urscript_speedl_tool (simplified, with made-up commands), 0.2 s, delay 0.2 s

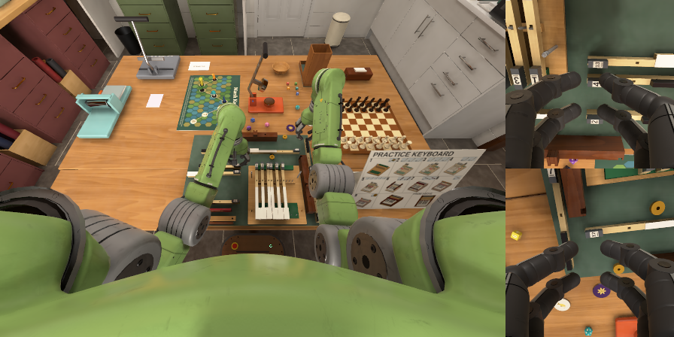R 234 599 471, 0 100 -1, -100 0 9, 21, tips 18 -18 146, 18 18 147, -18 18 147, -18 -18 147. L -64 629 358, 1 100 0, -100 1 0, 17, tips 18 16 147, 18 -17 147, -18 -16 147, -18 16 146. Base. Head 0 63. Camera 1562, 0 89 45, 100 0 0

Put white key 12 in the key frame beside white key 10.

right: speedl(in_tool([0.027, 0.073, 0.079, -0.02, 0.04, 1.46]), a=5)
right: rq_move(212)
right: set_thumb([0.000, 0.000, 0.000])
right: set_index([0.000, 0.000, 0.000])
right: set_middle([0.000, 0.000, 0.000])
right: set_ring([0.000, 0.000, 0.000])
left: speedl(in_tool([-0.028, 0.091, 0.021, 0.00, 0.00, 0.00]), a=5)
left: rq_move(221)
left: set_thumb([0.000, 0.000, 0.000])
left: set_index([0.000, 0.000, 0.000])
left: set_middle([0.000, 0.000, 0.000])
left: set_ring([0.000, 0.000, 0.000])
set_base([0.000, 0.000, 0.00])
set_head([0.00, 0.00])
